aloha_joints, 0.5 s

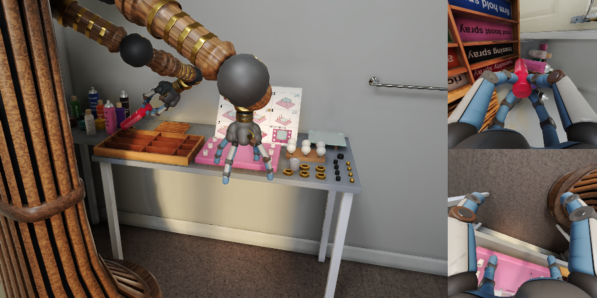R joints 98 67 -122 120 53 -77 -57, 410 -458 95, 0 0 -100, 0 100 0, 195, tips 0 -110 179, 109 0 179, 0 109 179, -109 0 179. L joints -67 64 104 74 -121 -84 -26, 574 160 169, -29 76 -58, -80 14 58, 36, tips 0 26 178, 26 0 178, 0 -30 178, -28 0 178. Torso joints 500. Base. Camera -559 -1001 653, 77 50 -40, 55 -84 2
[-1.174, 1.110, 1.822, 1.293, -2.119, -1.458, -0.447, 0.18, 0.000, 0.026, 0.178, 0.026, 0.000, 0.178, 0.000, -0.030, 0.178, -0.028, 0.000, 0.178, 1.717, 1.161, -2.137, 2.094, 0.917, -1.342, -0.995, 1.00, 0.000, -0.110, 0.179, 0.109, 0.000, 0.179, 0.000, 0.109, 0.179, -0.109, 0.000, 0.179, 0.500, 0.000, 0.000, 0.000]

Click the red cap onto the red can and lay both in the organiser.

[-1.185, 1.085, 1.820, 1.283, -2.115, -1.447, -0.430, 0.10, 0.000, 0.008, 0.169, -0.001, 0.000, 0.162, 0.000, -0.003, 0.164, -0.002, 0.000, 0.163, 1.717, 1.161, -2.137, 2.095, 0.916, -1.342, -0.995, 1.00, 0.000, -0.110, 0.179, 0.109, 0.000, 0.179, 0.000, 0.109, 0.179, -0.109, 0.000, 0.179, 0.500, 0.000, 0.000, 0.000]
